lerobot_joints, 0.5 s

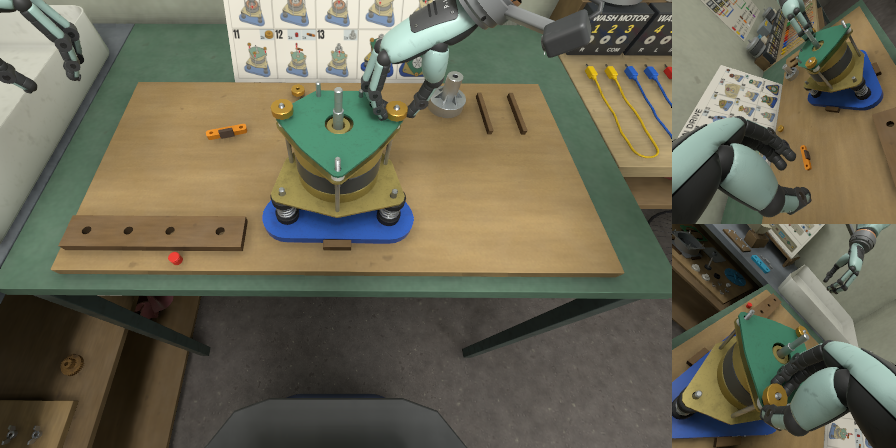R joints 105 65 -71 104 138 -71 -6, 499 -70 984, -1 0 -100, 8 100 0, 18, tips 13 25 104, 20 55 105, 5 55 105. L joints 110 100 -81 106 147 -73 -8, 502 300 1025, 1 0 -100, -56 83 0, 29, tips 13 -18 104, 20 -59 105, 5 -60 105. Torso joints 148. Base. Head 0 46. Camera 203 1 1239, 49 0 -87, 0 -100 0
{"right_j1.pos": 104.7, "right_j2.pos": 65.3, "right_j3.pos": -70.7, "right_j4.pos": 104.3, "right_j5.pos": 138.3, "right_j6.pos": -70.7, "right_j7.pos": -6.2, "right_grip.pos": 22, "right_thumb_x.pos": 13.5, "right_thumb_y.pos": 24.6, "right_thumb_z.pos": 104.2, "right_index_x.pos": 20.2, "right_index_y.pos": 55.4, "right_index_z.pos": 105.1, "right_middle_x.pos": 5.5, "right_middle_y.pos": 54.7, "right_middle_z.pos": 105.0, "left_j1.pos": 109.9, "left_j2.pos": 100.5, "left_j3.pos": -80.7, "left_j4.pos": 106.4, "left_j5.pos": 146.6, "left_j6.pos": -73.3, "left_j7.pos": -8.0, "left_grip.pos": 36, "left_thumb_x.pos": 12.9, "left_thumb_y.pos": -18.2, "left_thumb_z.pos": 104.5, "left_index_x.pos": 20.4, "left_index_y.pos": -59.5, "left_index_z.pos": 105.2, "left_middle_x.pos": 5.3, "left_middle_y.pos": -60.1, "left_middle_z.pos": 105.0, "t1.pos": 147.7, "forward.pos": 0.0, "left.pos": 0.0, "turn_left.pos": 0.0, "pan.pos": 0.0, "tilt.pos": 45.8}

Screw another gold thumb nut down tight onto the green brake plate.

{"right_j1.pos": 118.4, "right_j2.pos": 68.9, "right_j3.pos": -84.7, "right_j4.pos": 120.0, "right_j5.pos": 103.9, "right_j6.pos": -62.9, "right_j7.pos": 58.9, "right_grip.pos": 1, "right_thumb_x.pos": 15.5, "right_thumb_y.pos": 52.2, "right_thumb_z.pos": 91.9, "right_index_x.pos": 18.2, "right_index_y.pos": 38.6, "right_index_z.pos": 99.2, "right_middle_x.pos": 5.0, "right_middle_y.pos": 40.4, "right_middle_z.pos": 98.7, "left_j1.pos": 109.8, "left_j2.pos": 100.4, "left_j3.pos": -80.7, "left_j4.pos": 106.3, "left_j5.pos": 146.6, "left_j6.pos": -73.3, "left_j7.pos": -8.0, "left_grip.pos": 36, "left_thumb_x.pos": 13.0, "left_thumb_y.pos": -18.4, "left_thumb_z.pos": 104.0, "left_index_x.pos": 20.4, "left_index_y.pos": -59.7, "left_index_z.pos": 105.2, "left_middle_x.pos": 5.4, "left_middle_y.pos": -59.4, "left_middle_z.pos": 105.0, "t1.pos": 147.7, "forward.pos": 0.0, "left.pos": 0.0, "turn_left.pos": 0.0, "pan.pos": 0.0, "tilt.pos": 45.8}
